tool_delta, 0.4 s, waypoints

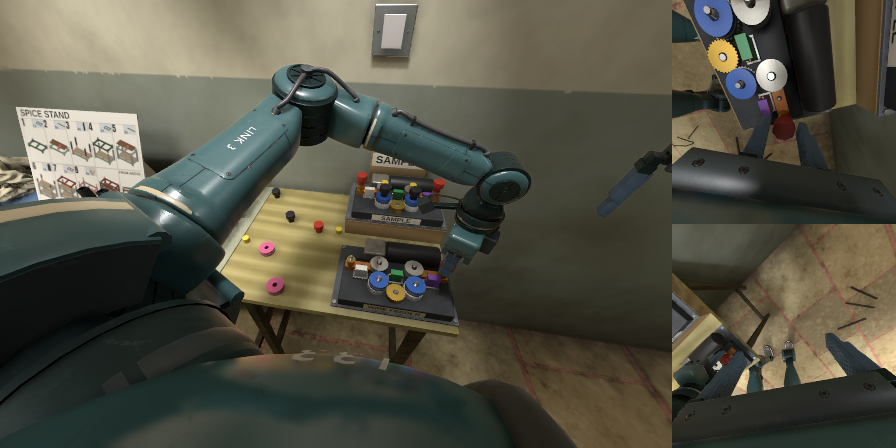R 458 216 226, 0 100 0, 81 0 -58, 110. L 237 387 282, 0 100 0, 60 0 80, 36. Base. Camera 479, 0 69 72, 100 0 0

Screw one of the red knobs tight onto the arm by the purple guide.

R500500500 L500500500500500494486
